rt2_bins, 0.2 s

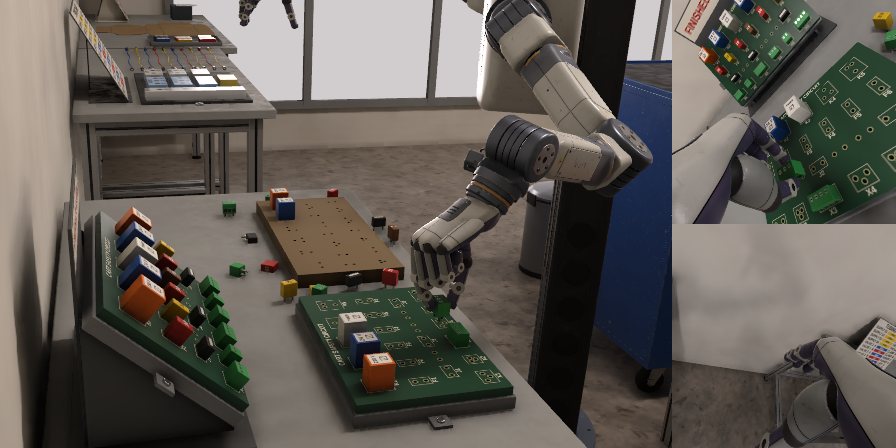R 614 -64 327, 0 0 -100, 100 0 0, 96, tips 15 -12 123, 21 106 124, 4 106 125, -13 107 122, -28 104 102. L 163 818 92, -8 15 -99, -90 -44 0, 5, tips 15 -33 124, 16 -60 125, 7 -45 63, -10 -42 56, -22 -42 51. Base. Camera 149 1815 554, 14 -93 -35, -99 -17 4

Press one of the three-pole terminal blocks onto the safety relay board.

0 128 128 128 128 128 128 0 128 128 128 128 128 128 128 128 128 128 128 128 128 128 128 104 152 125 128 128 128 255 128 128 128 128 128 128 128 128 128 128 128 128 128 128 128 128 128 128
